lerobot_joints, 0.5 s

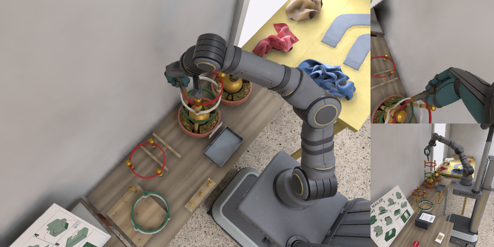R joints 39 37 89 63 -54 84 10, 532 71 468, -8 -18 -98, 94 30 -13, 9, tips 13 28 104, 20 49 105, 6 50 105. Torso joints 542. Base. Camera 255 350 1106, 27 -28 -92, -75 -66 -2
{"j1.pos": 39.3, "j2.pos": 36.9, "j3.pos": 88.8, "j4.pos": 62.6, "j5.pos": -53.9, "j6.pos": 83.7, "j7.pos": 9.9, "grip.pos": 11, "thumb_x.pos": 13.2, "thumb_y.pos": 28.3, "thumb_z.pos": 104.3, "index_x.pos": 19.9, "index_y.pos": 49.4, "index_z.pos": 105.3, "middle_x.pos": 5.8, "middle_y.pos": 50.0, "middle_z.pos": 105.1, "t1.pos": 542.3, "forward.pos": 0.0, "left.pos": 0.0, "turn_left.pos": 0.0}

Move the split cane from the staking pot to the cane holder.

{"j1.pos": 20.1, "j2.pos": 41.9, "j3.pos": 82.0, "j4.pos": 65.5, "j5.pos": -59.8, "j6.pos": 76.6, "j7.pos": 19.3, "grip.pos": 0, "thumb_x.pos": 13.2, "thumb_y.pos": 33.9, "thumb_z.pos": 103.0, "index_x.pos": 19.5, "index_y.pos": 45.8, "index_z.pos": 104.5, "middle_x.pos": 5.6, "middle_y.pos": 47.5, "middle_z.pos": 104.3, "t1.pos": 542.5, "forward.pos": 0.2, "left.pos": 0.2, "turn_left.pos": 0.0}
